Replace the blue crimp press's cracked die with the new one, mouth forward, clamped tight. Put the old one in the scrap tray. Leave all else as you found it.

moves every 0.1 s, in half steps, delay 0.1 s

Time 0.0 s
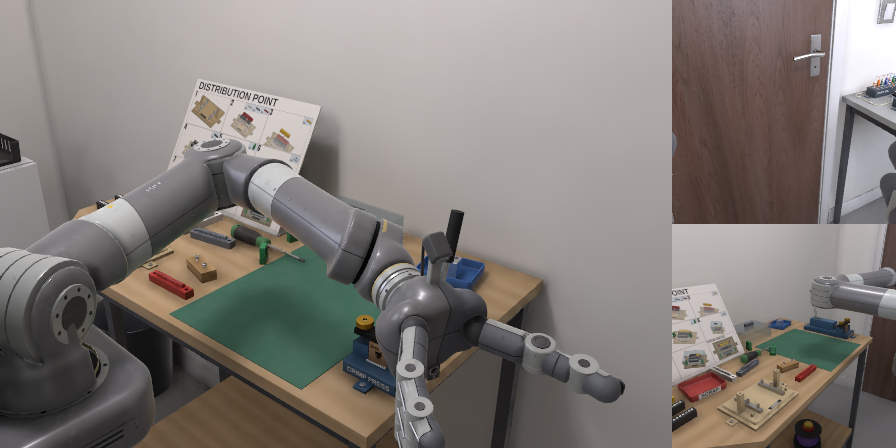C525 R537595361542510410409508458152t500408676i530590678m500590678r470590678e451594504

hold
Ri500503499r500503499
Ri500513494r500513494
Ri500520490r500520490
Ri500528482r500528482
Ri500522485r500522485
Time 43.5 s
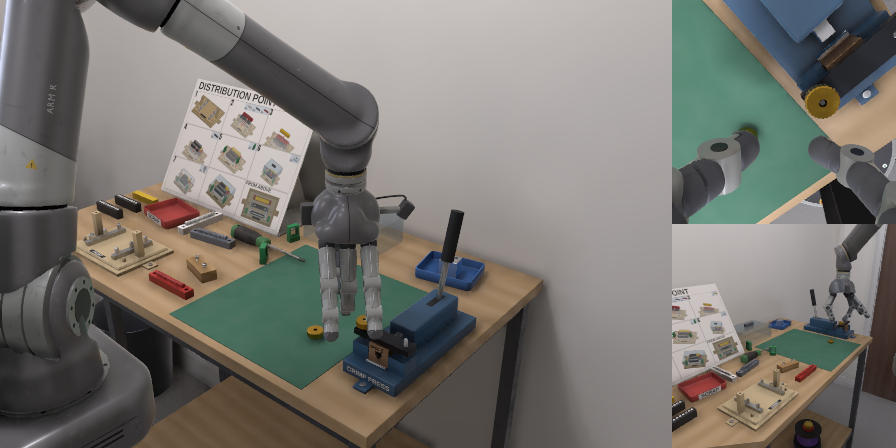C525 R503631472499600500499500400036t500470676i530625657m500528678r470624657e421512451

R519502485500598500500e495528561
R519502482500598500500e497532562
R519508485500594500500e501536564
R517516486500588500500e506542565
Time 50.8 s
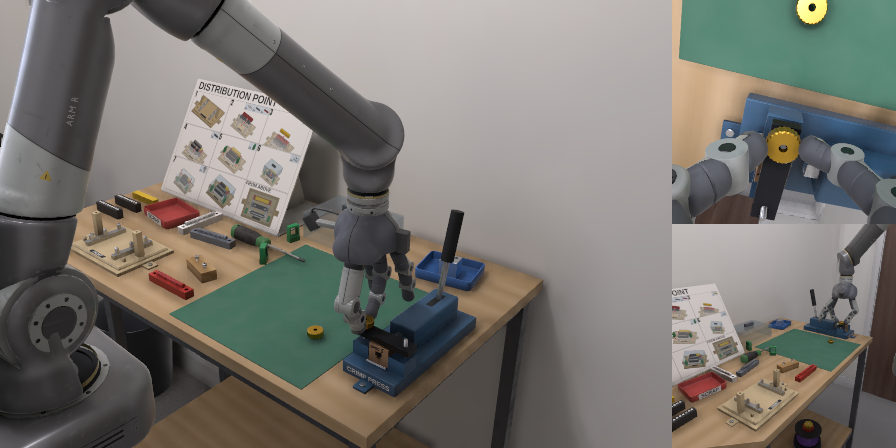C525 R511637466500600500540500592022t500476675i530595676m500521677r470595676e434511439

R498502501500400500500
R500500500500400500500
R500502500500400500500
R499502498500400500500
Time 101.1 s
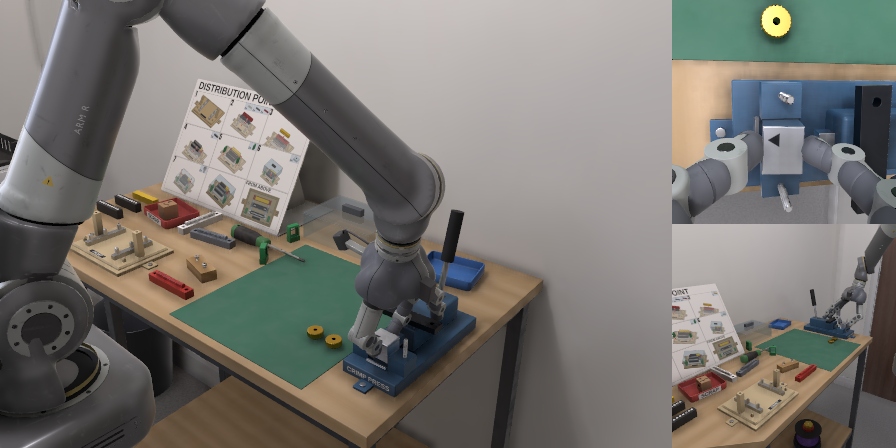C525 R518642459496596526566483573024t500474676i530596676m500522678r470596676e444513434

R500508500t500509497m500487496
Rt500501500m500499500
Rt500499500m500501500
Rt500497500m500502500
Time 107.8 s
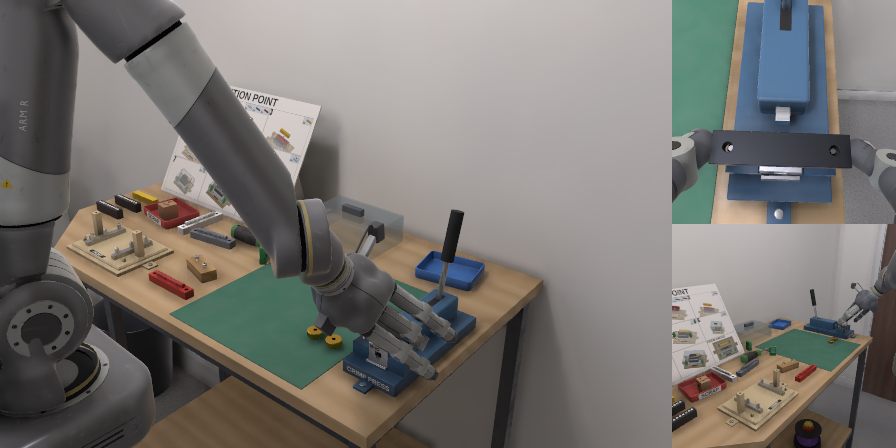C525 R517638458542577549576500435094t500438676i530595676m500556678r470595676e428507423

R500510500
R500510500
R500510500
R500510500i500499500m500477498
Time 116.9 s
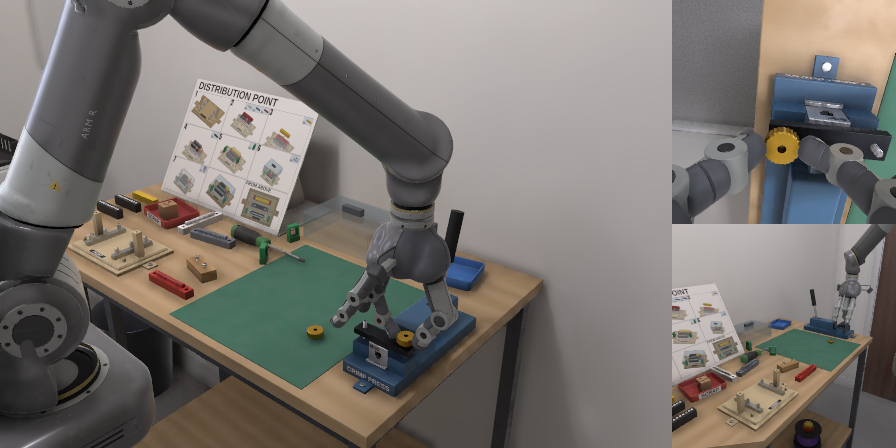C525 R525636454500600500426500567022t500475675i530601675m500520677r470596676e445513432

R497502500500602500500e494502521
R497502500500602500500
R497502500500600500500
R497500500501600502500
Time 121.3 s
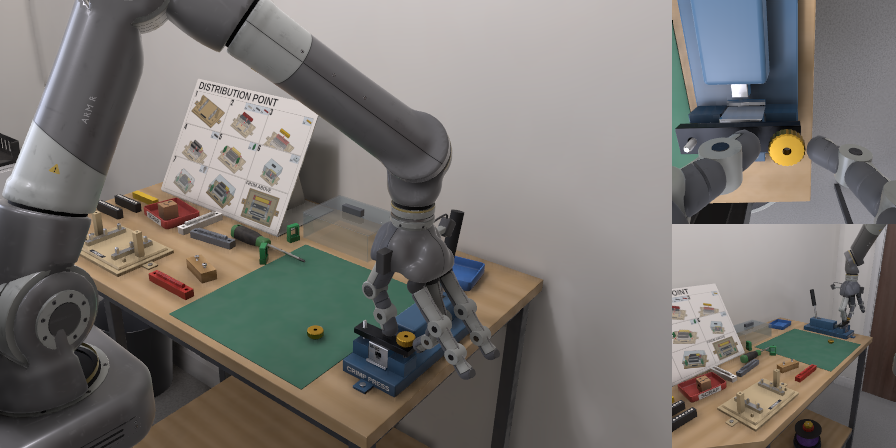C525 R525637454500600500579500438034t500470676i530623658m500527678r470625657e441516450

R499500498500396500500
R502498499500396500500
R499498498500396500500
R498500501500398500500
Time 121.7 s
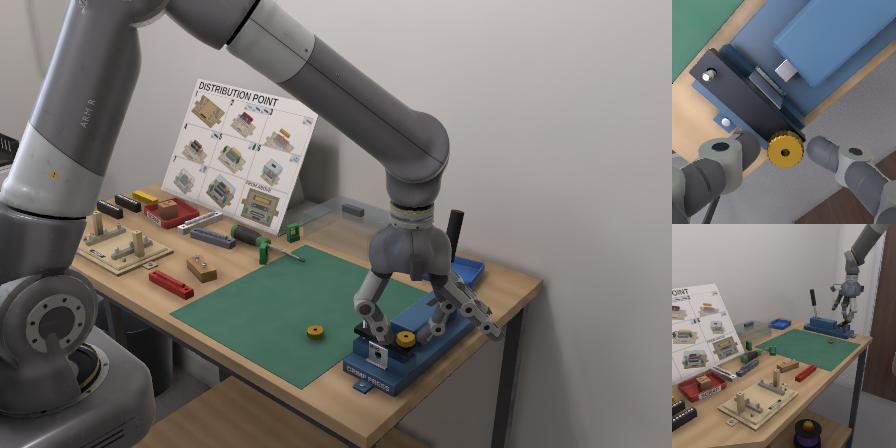C525 R525637454500600500600500505034t500470676i530623659m500527678r470625657e442514443

R500500500500400500500
R502500499500400500500
R502500499500400500500
R500500500498400501500
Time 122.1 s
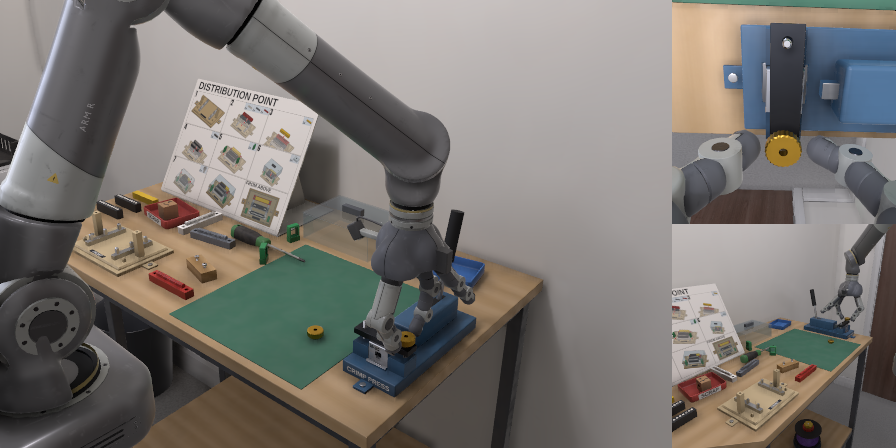C525 R525636454500600500558500581034t500470676i530623659m500527678r470625657e443513438

R498500501498400501500e504500492
R500500500500400500500
R500500500500400500500
R502498499500400500500
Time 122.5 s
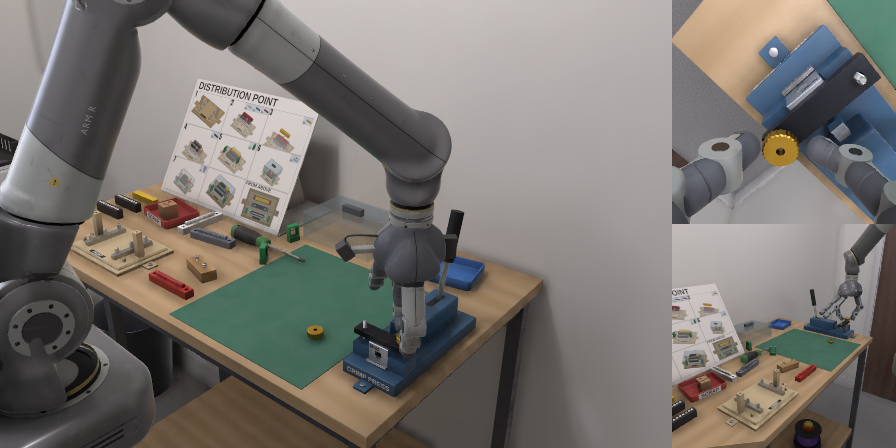C525 R525637454500600500484500599034t500470676i530623659m500527678r470625657e444513435

R500498500500400500500
R500500500501400502500
R500500500500400500500
R500500500500414500500t500506500i500502498m500495500
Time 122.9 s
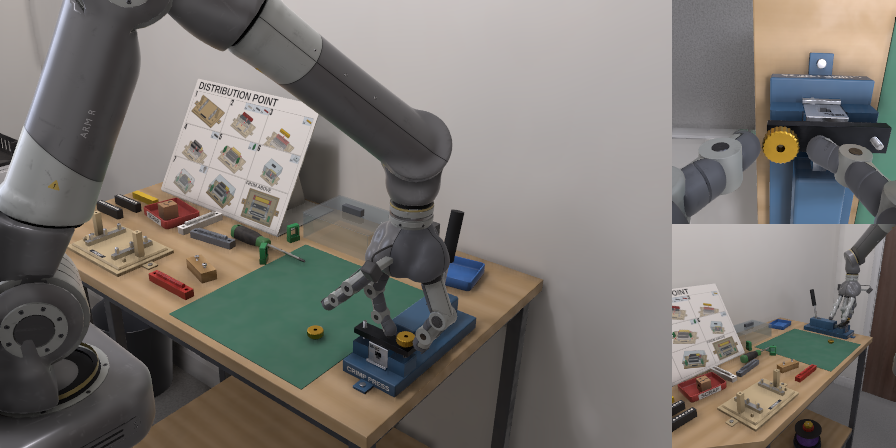C525 R525636454500600500419500558034t500470676i530623659m500527678r470625657e445513432

R498500501500452500500
R500500500500484500500m500495500
Rt500502499i500502498m500498499
Rt500504498i500499501m500494498r500497503
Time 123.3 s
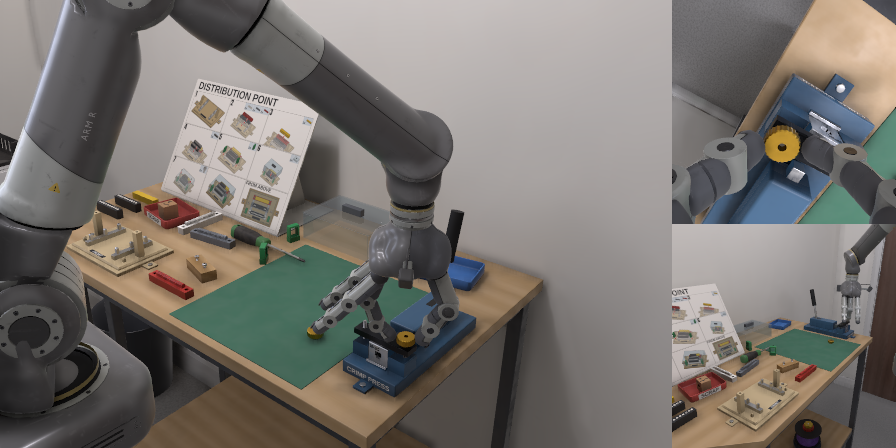C525 R525636454500600500402500520026t500474676i530622659m500523678r470625657e446513430

Rt500502499i500503497m500499500r500500499
Ri500503497m500499500r500500499
R498500501500514500500t500505499i500501499m500495499r500499500
R498500501500552500500t500508498i500497503m500490497r500494505
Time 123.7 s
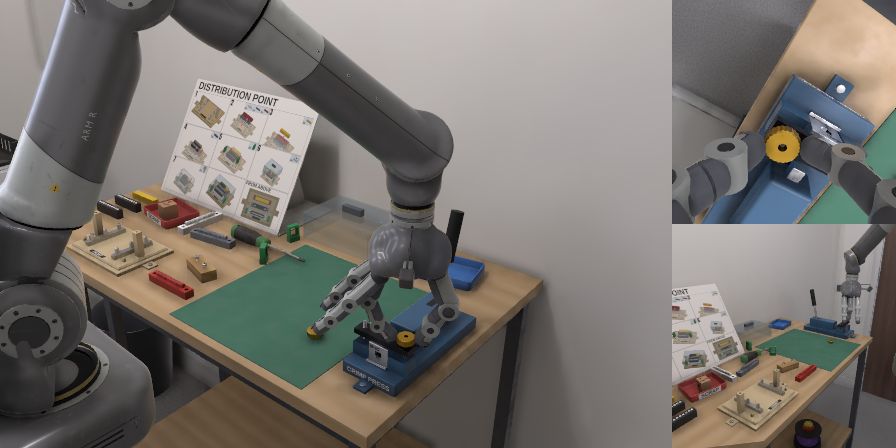C525 R525636454500600500402500522024t500474676i530622660m500522678r470623658e446513430

R500500500500586500500t500509497i500493506m500490496
R500500500500600500500t500509497i500491507m500490496r500492506
R497500500500602500500i500491506m500491497r500492506
R497500500500602500500i500493505r500492505e494502521
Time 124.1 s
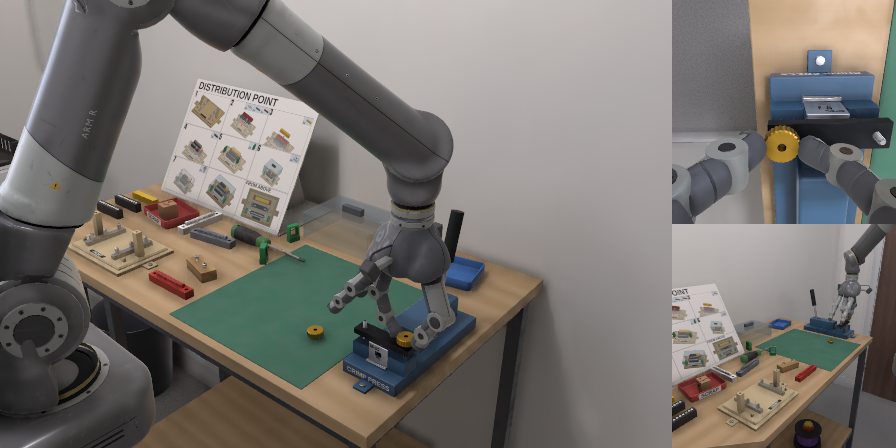C525 R525636454500600500435500576022t500475676i530614666m500520677r470616663e445513432

R497500500500602500500i500494504r500492505
R497500500500602500500i500493504r500492505
R497500500501600502500i500495503r500492505
R496500501501600502500i500496502m500490497r500493504
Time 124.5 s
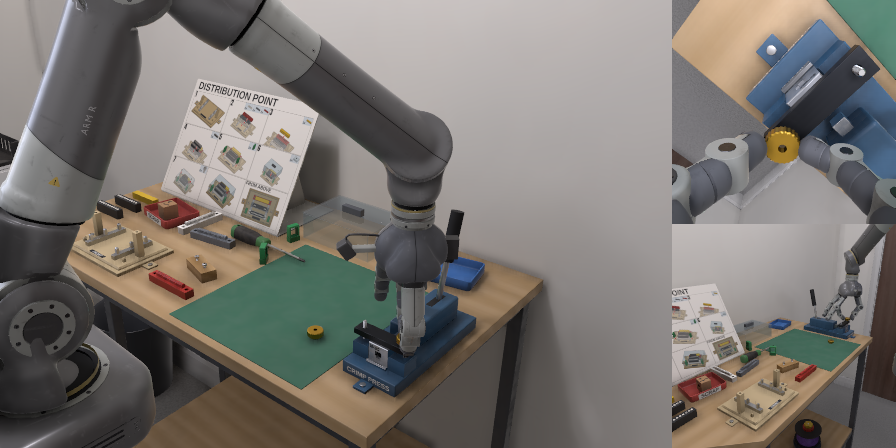C525 R525636454500600500508500600022t500475676i530605671m500520677r470607670e444513436

R496500501500602500500i500496502r500493504
R497500503500602500500r500493504
R497500503500600500500t500508498i500496502r500494503
R497500503500600500500i500496502r500495503
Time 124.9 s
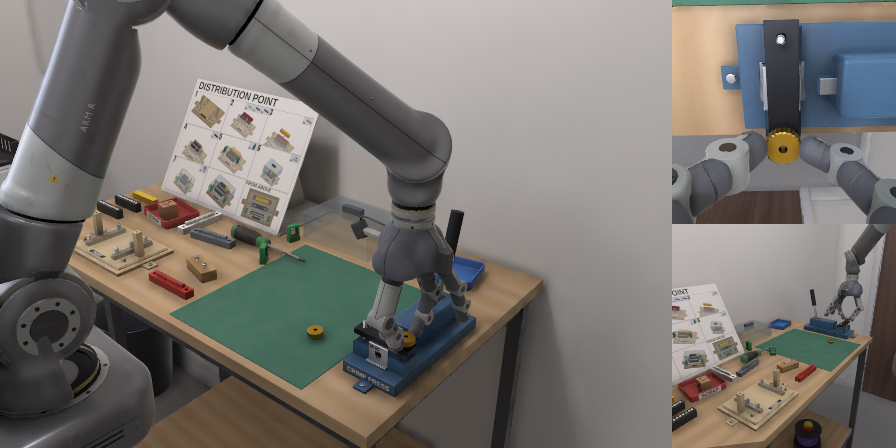C525 R525636454500600500576500565022t500476675i530601674m500521678r470598674e443514439

R497500503500604500500
R497500503500606500500e493506529
R497500503501606502500t500506498i500497501m500490496
R498500504501606502500t500505499m500491497
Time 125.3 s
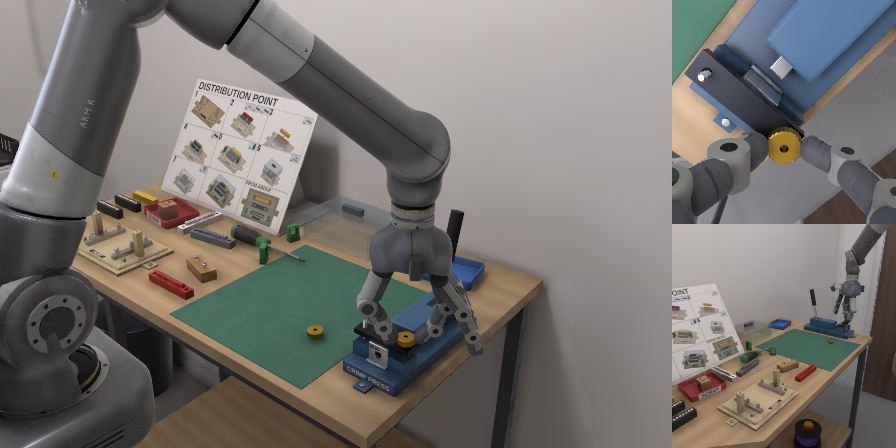C525 R525636454500600500600500500022t500476676i530598675m500521678r470595676e442515444

R498500504500608500500t500504499m500491497
R498500504500610500500t500505498i500499500m500488496
R500500503500610500500m500489496
R500500503500610500500e490518547
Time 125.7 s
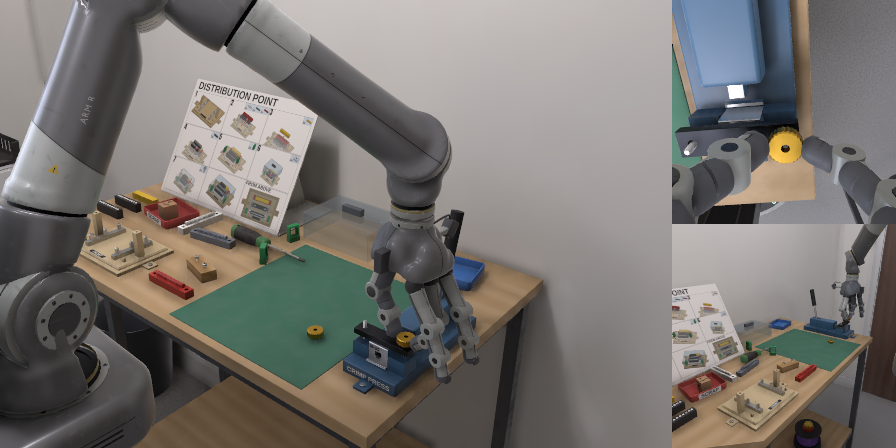C525 R525636454500600500559500419022t500477676i530595676m500522678r470595677e440516450

R500500503500612500500m500487495
R500500503500612500500
R498500501500610500500t500506498m500487496
R498500501500610500500
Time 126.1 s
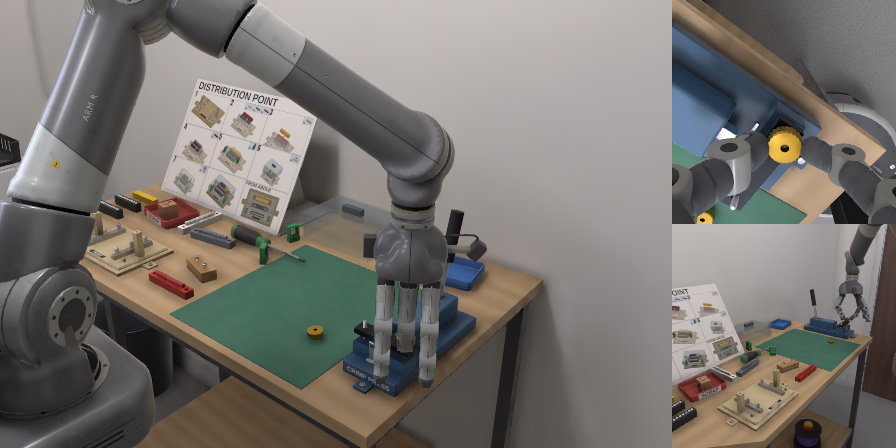C525 R525636454500600500477500403022t500477675i530595676m500522677r470595677e438521461

R500500503500612500500
R498500501500612500500
R498500501500610500500
R498500501500610500500
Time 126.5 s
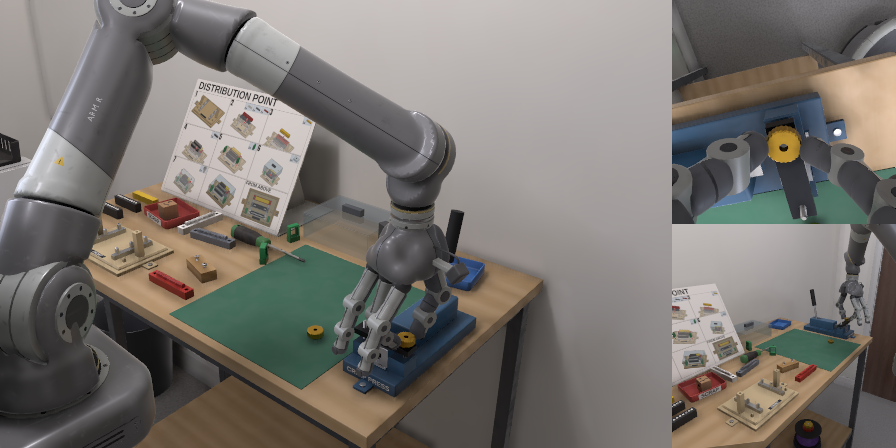C525 R525636454500600500411500454022t500476676i530595676m500521677r470595677e436529474

R498500501498610501500
R498500501498606501500t500506498m500491497
R500500500500572500500t500503499m500496499
R500500500t500501500m500501500
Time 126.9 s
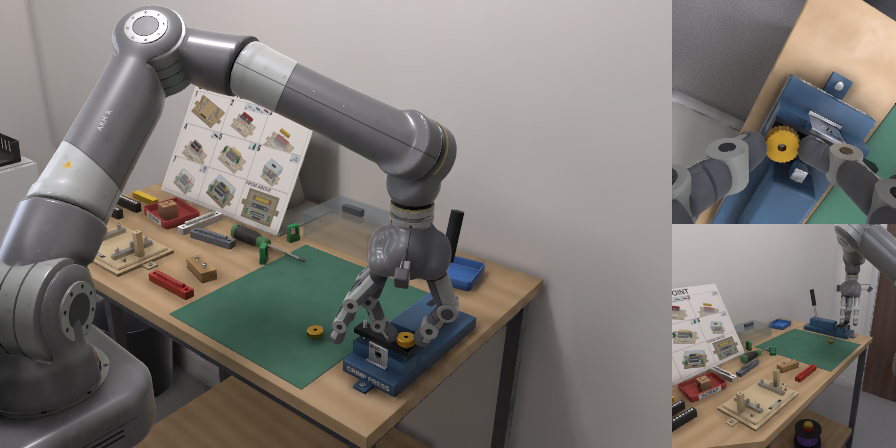C525 R525636454500600499405500533022t500475676i530595676m500520677r470595677e436543489

R500500500501466502500t500499500m500503500
R500502500501414502500t500497500m500504500
R499500498500392500500t500497500m500504500
R499498498500388500500
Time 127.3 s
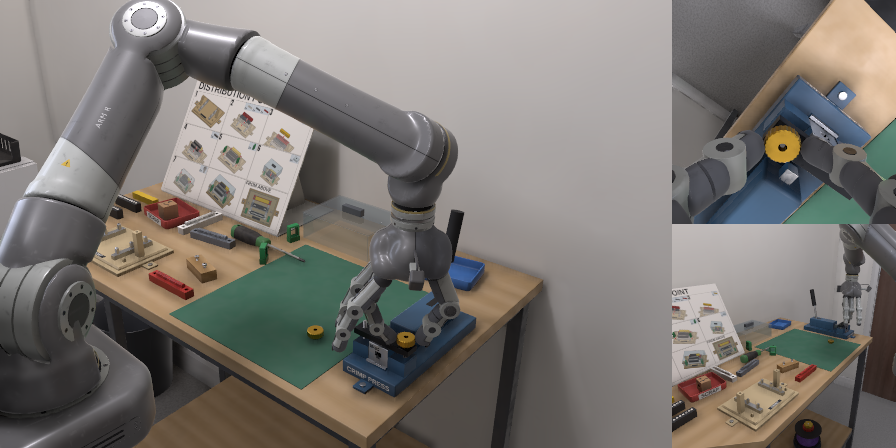C525 R525637454500600500400500496027t500473676i530595676m500523678r470595677e436539486

R500498500500388500500i500511494m500502500r500511494
R500500500502390499500i500517491m500502500r500517491
R500500500500390500500t500499500i500517490r500519489
R500498500500390500500i500515490r500516489
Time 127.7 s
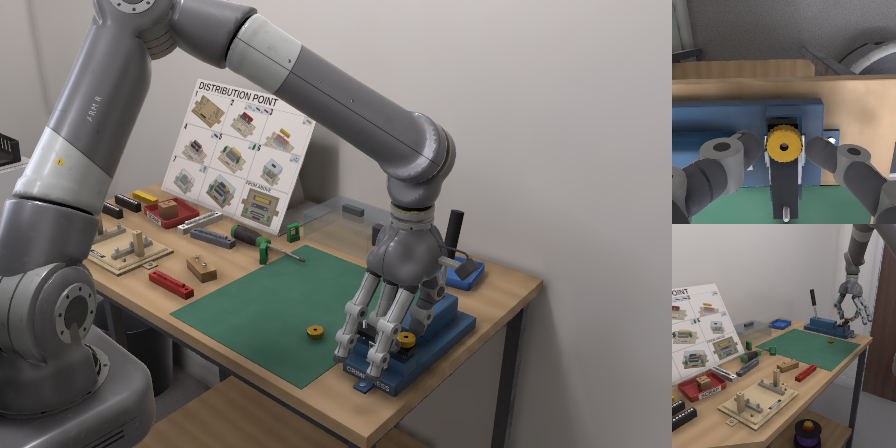C525 R525637454500600500438500422032t500471676i530607670m500526678r470607671e437527471

R501498502500390500500i500513490r500512491
R500498500502390499500r500510492
R500500500502390499500i500507495r500507494
R500500500500390500500i500504497
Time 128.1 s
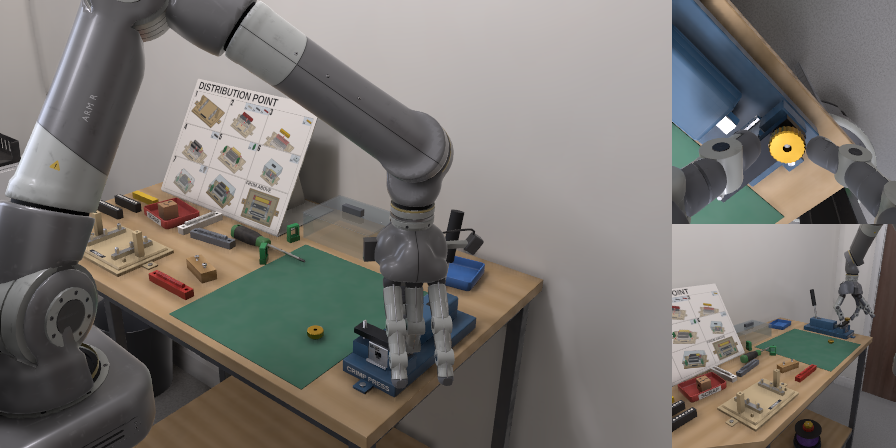C525 R525637454500600500519500402033t500471676i530621660m500527678r470622660e439519458

R500500500500390500500r500502498
R500500500500392500500i500501499
R499500498500394500500
R500498500500394500500
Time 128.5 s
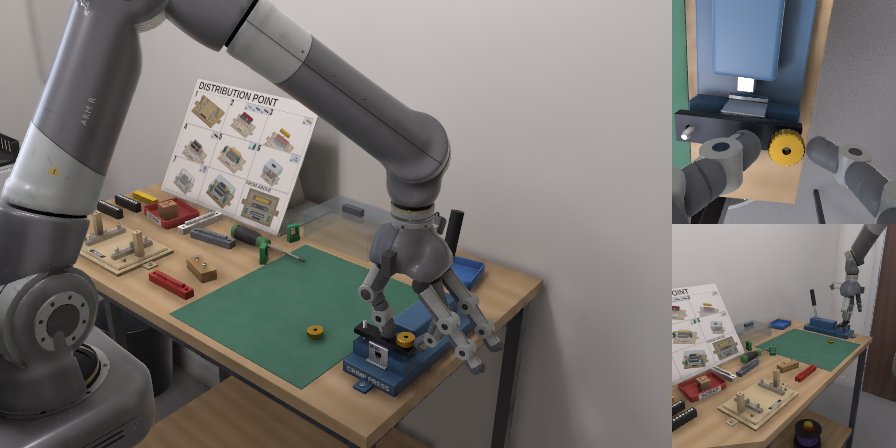C525 R525637454500600500587500450033t500471676i530624657m500527678r470624657e441516449

R500500500500394500500
R500500500500396500500
R499500498500398500500
R500500500500398500500
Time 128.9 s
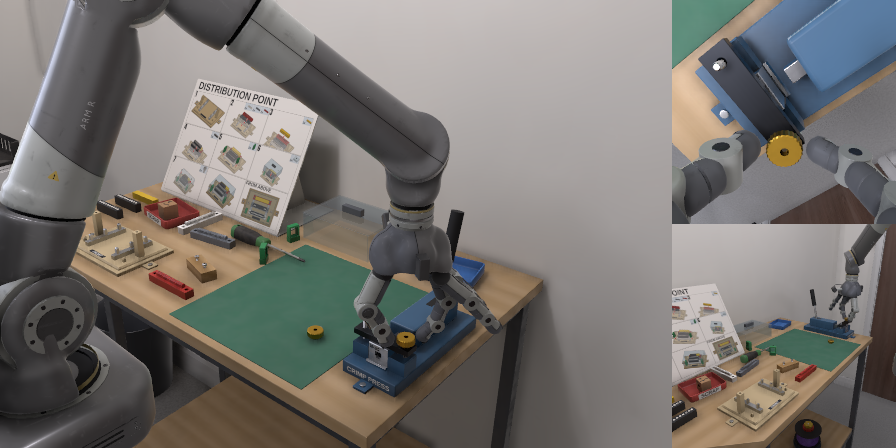C525 R525637454500600500596500530033t500471676i530625657m500527678r470624657e442514443

R500500500500400500500
R500500500500400500500
R500500500498400501500
R500500500498400501500
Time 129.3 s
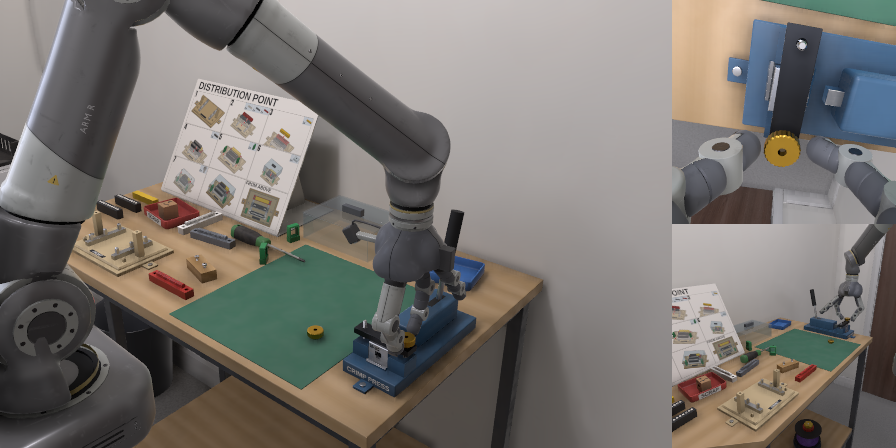C525 R525637454500600500555500584033t500471676i530625657m500527678r470624657e443514438

R500500500500400500500
R500498500500400500500
R500498500500400500500
R500500500501400502500
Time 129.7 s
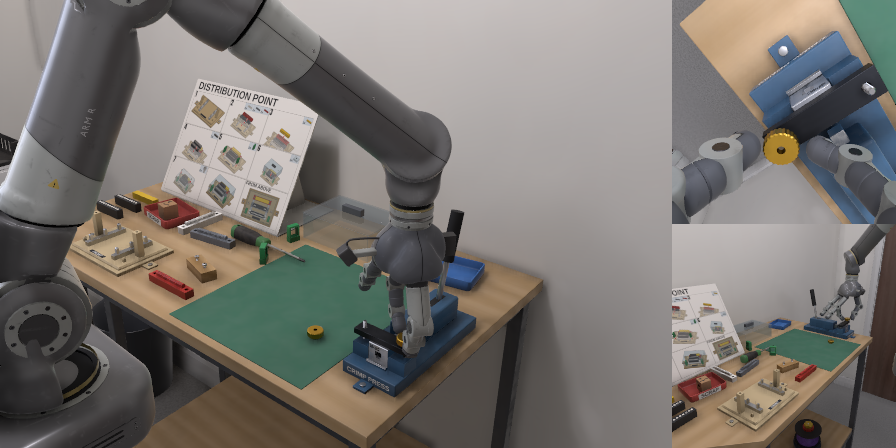C525 R525636454500600500470500595033t500471676i530625657m500527678r470624657e445513434

R500500500501400502500e505500493
R500500500500400500500
R498500501500400500500
R502500499500420500500t500506500m500496501
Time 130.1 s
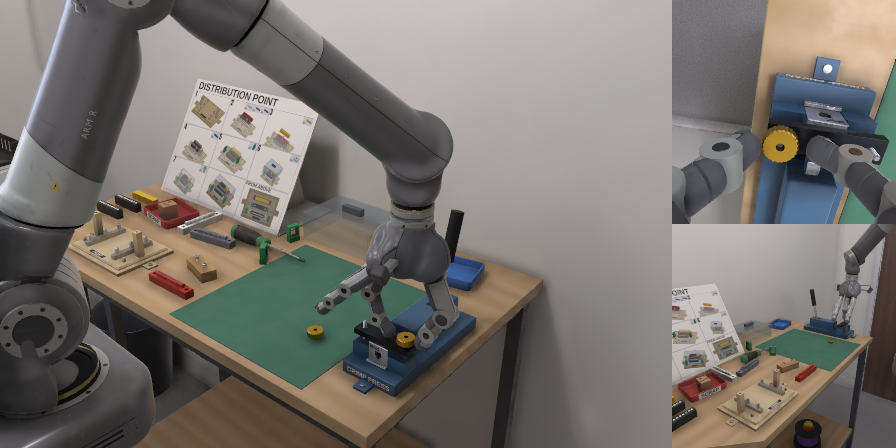C525 R525636454500600500412500547033t500471676i530625657m500527678r470624657e445513432

R502500499500460500500
Rm500496500
Rt500502499i500499501m500497499
Rt500502499i500501500
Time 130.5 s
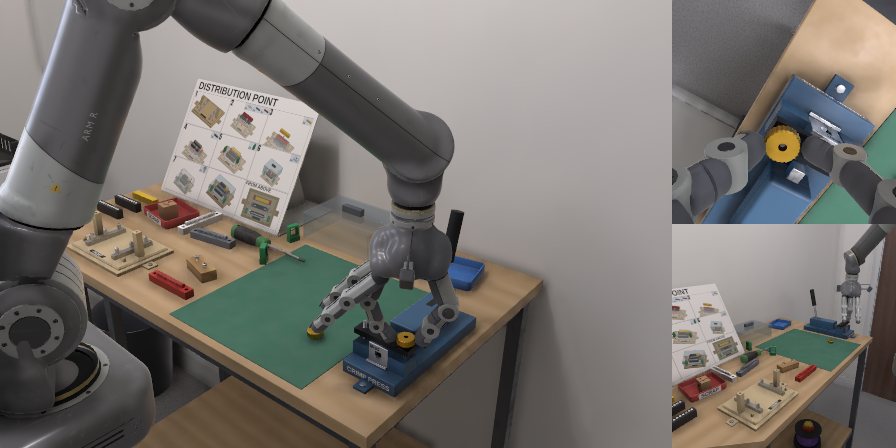C525 R525636454500600500402500521026t500474677i530625657m500523678r470624657e446513430

R498500501500500500500t500503499m500499500
Ri500499500m500497499
R498500501500520500500t500506498i500497503m500493498r500496503
R498500501500562500500t500509497i500494505m500489496r500493506
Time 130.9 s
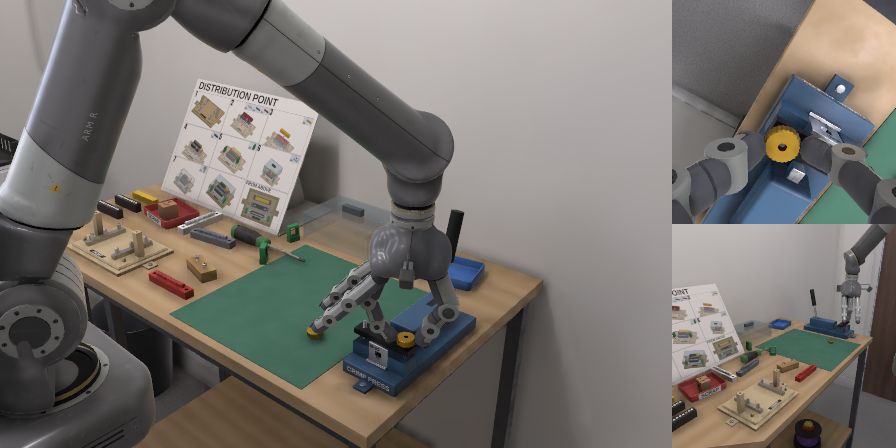C525 R525636454500600500402500521025t500474676i530624658m500522678r470624657e446513430

R500500500500590500500i500492506r500492506
R499500498500600500500t500509497i500491507m500491497r500492506
R497500500500602500500i500494505r500492506
R497500500500602500500i500498502r500492505
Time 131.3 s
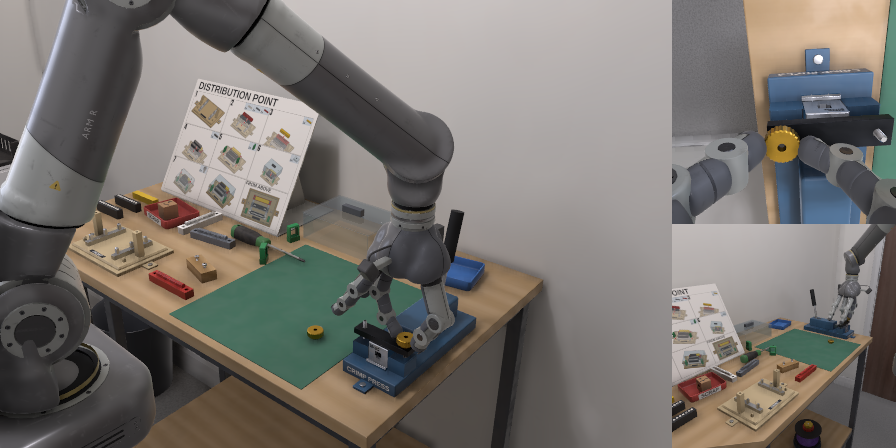C525 R525637454500600500438500579022t500475676i530610669m500520677r470615664e445513433

R497500500500602500500r500492505
R497500500500602500500i500499501r500492505
R496500501500600500500r500492505
R496500501500600500500r500492505
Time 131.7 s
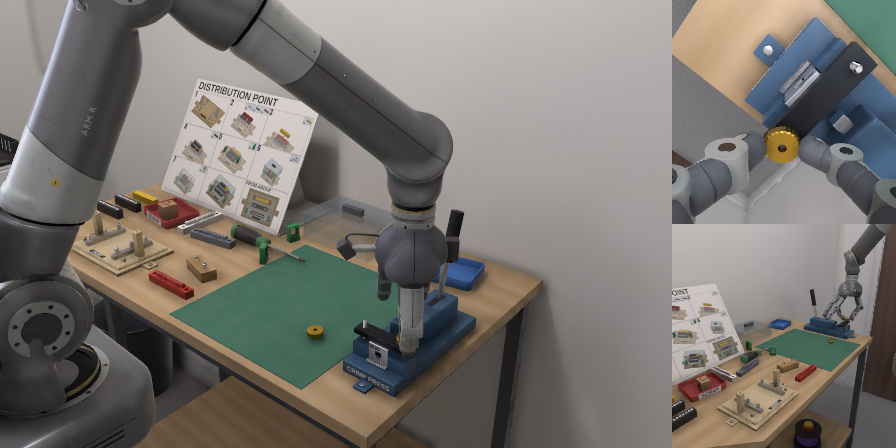C525 R526637454500600500512500599022t500475676i530608670m500520677r470606670e445513436

R496500501501602502500r500491504
R496500501501602502500e493504523
R497500503500602500500i500499500r500495502
R497500503500602500500
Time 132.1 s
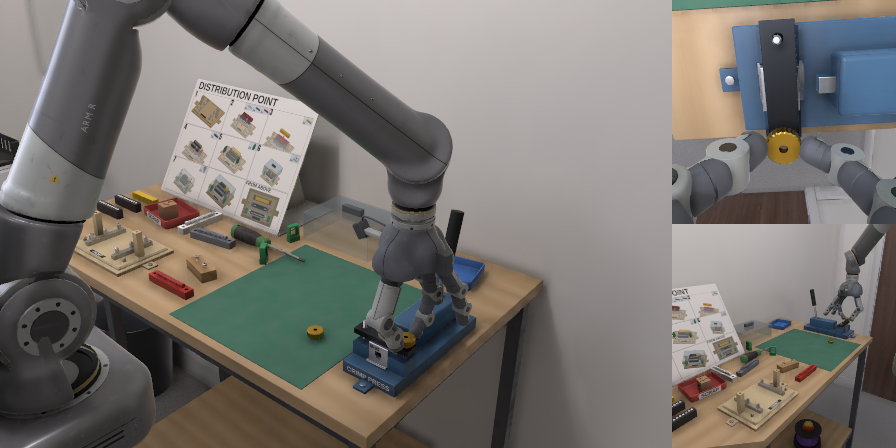C525 R525637454500600500579500562022t500476675i530608670m500521677r470596675e443514439

R497500503500604500500i500498501
R497500503500604500500t500507498i500495503m500489497r500499501
R498500504500606500500i500494503
R498500504501606502500
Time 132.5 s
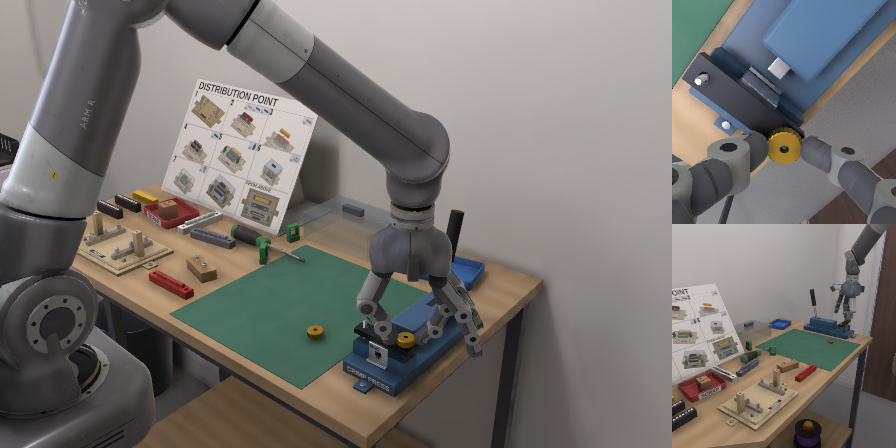C525 R525637454500600500599499486022t500477675i530605672m500522678r470595676e442515444

R498500504501606502500
R498500504500606500500i500496502e492510538
R498500501500608500500i500495502
R498502501500610500500
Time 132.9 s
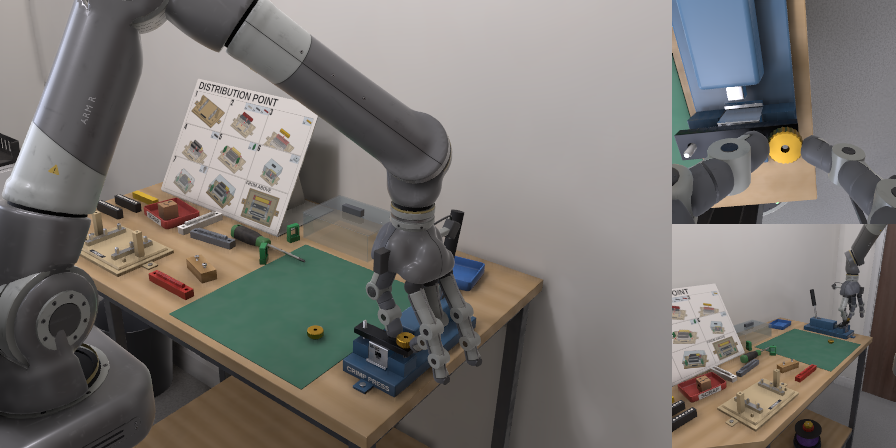C525 R525637454500600500557500418022t500477675i530600674m500522678r470594676e440516451

R498502501500612500500
R498500501500612500500t500505498i500498501m500489496
R498500501500610500500
R498502501500610500500t500505499e491536564
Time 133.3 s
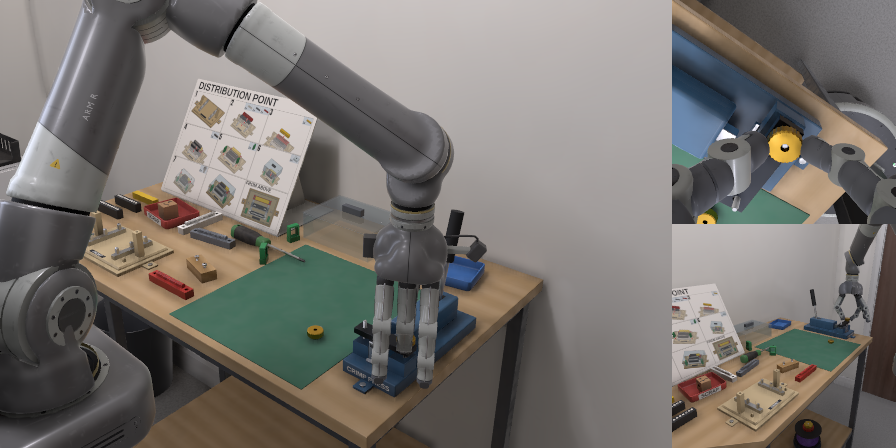C525 R525637454500600500475500403022t500477675i530595676m500522678r470594676e438520460

R500502503500610500500t500506498m500488496
R500500503500610500500
R498500501500612500500
R498502501500610500500t500507498
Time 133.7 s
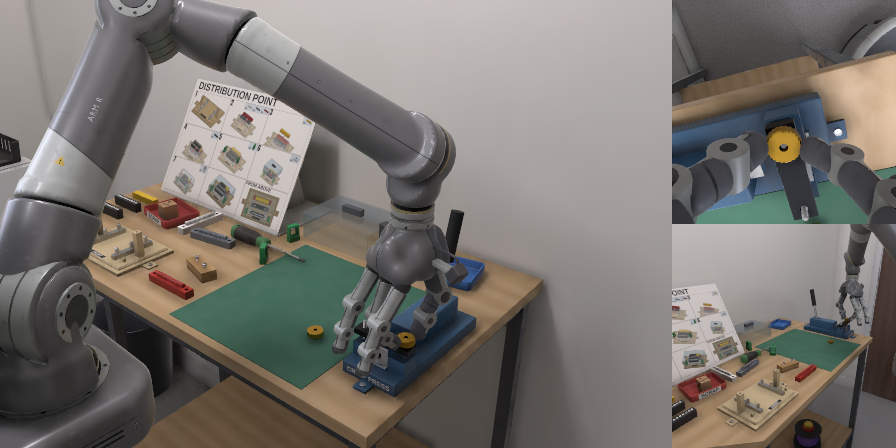C525 R525637454500600500410500456022t500476676i530595676m500521677r470594676e436529474

R498502501500610500500
R498500501501606502500t500506498m500492497
R498500501501568502500t500502499m500497499
R500502500500518500500t500500499m500501500
